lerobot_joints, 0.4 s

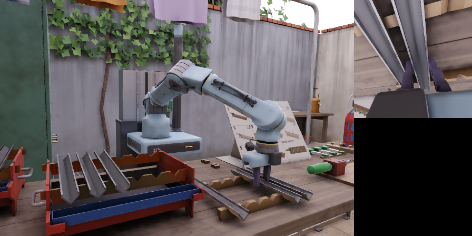R joints 12 70 45 66 -69 74 14, 710 90 36, 0 0 -100, 0 -100 0, 28. Torso joints 526. Camera 1198 -473 295, -88 46 -10, 46 89 2
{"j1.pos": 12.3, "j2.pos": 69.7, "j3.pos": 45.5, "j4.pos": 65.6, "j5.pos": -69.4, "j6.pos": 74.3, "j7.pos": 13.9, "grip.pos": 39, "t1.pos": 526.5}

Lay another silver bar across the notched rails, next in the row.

{"j1.pos": 12.4, "j2.pos": 68.3, "j3.pos": 45.6, "j4.pos": 65.7, "j5.pos": -68.8, "j6.pos": 75.4, "j7.pos": 13.0, "grip.pos": 1, "t1.pos": 526.5}
